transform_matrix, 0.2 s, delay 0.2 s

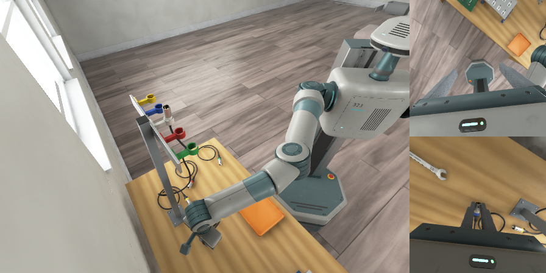R 689 -620 40, -3 1 -100, -49 -87 0, 18. L 522 -39 475, 0 0 -100, 0 -100 0, 128. Camera 903 -535 854, -67 -17 -72, -20 98 -5
right matrix: 0.874 -0.485 -0.026 0.689 -0.485 -0.874 0.012 -0.620 -0.029 0.002 -1.000 0.040; gripper: 0.018
left matrix: 1.000 0.002 -0.002 0.522 0.002 -1.000 0.002 -0.039 -0.002 -0.002 -1.000 0.475; gripper: 0.128

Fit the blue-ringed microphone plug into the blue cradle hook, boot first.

right matrix: 0.850 -0.492 0.189 0.675 -0.481 -0.870 -0.103 -0.624 0.216 -0.003 -0.976 0.157; gripper: 0.000
left matrix: 1.000 0.002 0.000 0.521 0.002 -1.000 0.000 -0.038 0.000 0.000 -1.000 0.475
